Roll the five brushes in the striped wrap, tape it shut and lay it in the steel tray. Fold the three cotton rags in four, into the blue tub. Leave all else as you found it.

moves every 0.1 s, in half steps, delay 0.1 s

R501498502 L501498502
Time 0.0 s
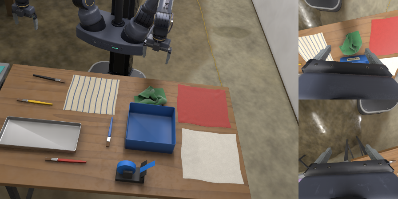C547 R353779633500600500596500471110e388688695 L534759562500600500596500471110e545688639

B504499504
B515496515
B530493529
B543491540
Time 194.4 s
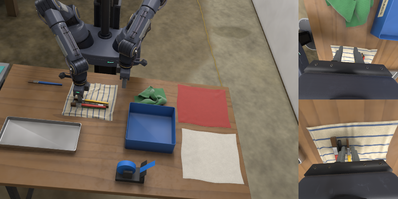C547 R443811530500600500504500600018e401708579 L497788542500600500497500400034e527688602

hold
R498484501
R497468503500500500504
R497462503
R494462502500500500506
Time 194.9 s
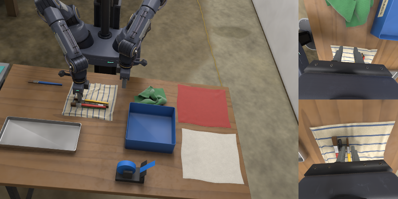C547 R442806530500600500504500600023e400705581 L497788542500600500497500400034e527688602

R485472507
R473484515
R457492523
R441494529498500501504
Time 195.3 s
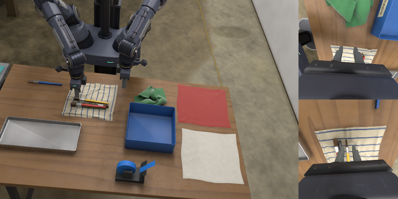C547 R437802533500600500504500600024e396702585 L497788542500600500497500400034e527688602

R426494537
R416494543500500500500
R414494544
R411496547500498500504
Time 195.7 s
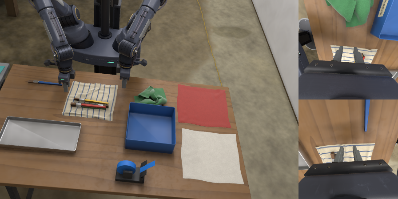C547 R419801541500600500504500600028e386696595 L497788542500600500497500400034e527688602

R414496544
R416496543
R427498538
R438500535
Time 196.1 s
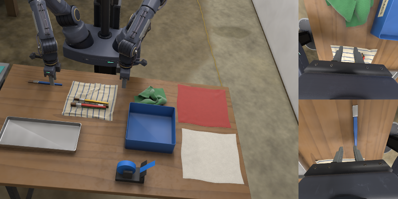C547 R401801550500600499503501600032e378692607 L497788542500600500497500400034e527688602

R448510528
R454522523
R463528518
R475524514
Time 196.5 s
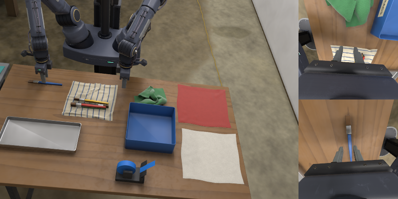C547 R391805555500600500503500600032e375692610 L497788542500600500497500400034e527688601

R488514510
hold
hold
hold
hold
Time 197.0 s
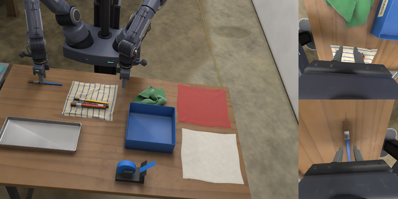C547 R390807556500600500503500600032e374693610 L497788542500600500497500400034e527688602

R500510500
R500522500500500500497
R501526502
R501522502
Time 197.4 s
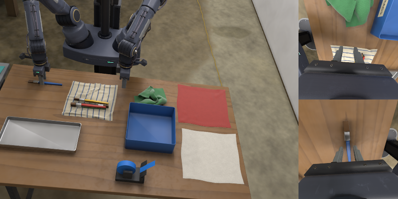C547 R390811556500600500503500600032e374694607 L497788542500600500497500400034e527688602

R501512502
hold
hold
R501498502500500500496
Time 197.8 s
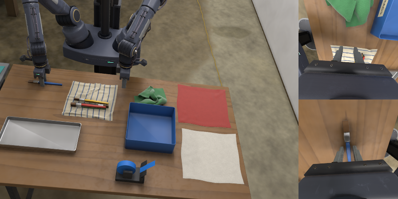C547 R390812556500600500503500600029e374695606 L497788542500600500497500400034e527688602

hold
R501498502500500500496
hold
R500498500500500500496
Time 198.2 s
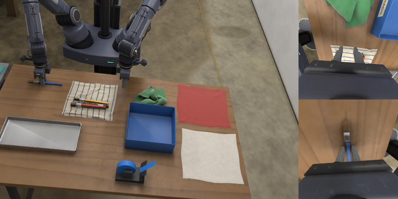C547 R390812556500600500503500600021e374695606 L497788542500600500497500400034e527688602

hold
R500498503500500500496
hold
R501500502500500500496
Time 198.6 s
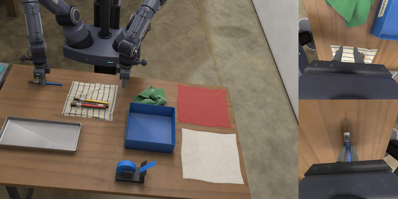C547 R390812556500600500503500600013e374695606 L497788542500600500497500400034e527688602

hold
R500498500500500500496
hold
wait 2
R503484500
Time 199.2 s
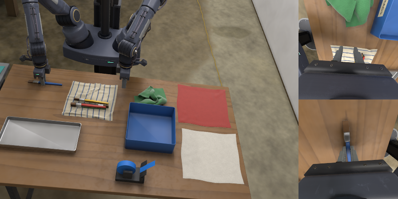C547 R390812556500600500503500600013e374695605 L497788542500600500497500400034e527688602

R507470499
R512462495
R518462493
R527472488
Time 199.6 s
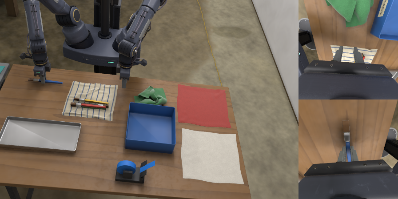C547 R391806555500600500503500600013e375693609 L497788542500600500497500400034e527688602

R537484482
R555490475
R569490467
R583490461
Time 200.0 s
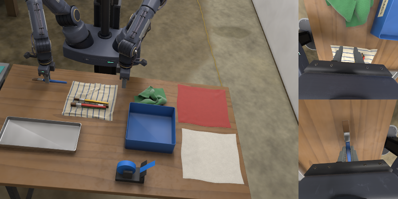C547 R401803550500600501503499600013e379694604 L497788542500600500497500400034e527688601

R591492456
R599494453
R600494454497500500500
R599494455
